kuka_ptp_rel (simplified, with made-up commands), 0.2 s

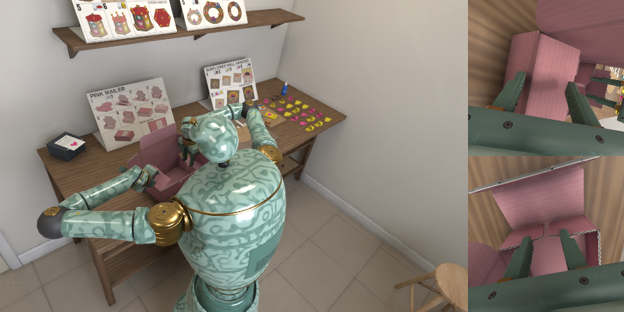R joints 114 38 -104 114 -114 95 -47, 471 -144 879, 1 1 -100, -100 -5 -1, 39. L joints 99 52 -97 137 -144 57 -86, 458 69 897, 42 -57 -70, 4 -76 64, 58. Torso joints 216. Base. Camera -344 540 1819, 48 -61 -64, -70 -70 13

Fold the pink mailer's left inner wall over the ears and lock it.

R: GRIP(40.8)
L: PTP_REL {A1 4.42, A2 -6.78, A3 -3.15, A4 -0.29, A5 -4.79, A6 12.53, A7 -0.66}
L: GRIP(54.0)
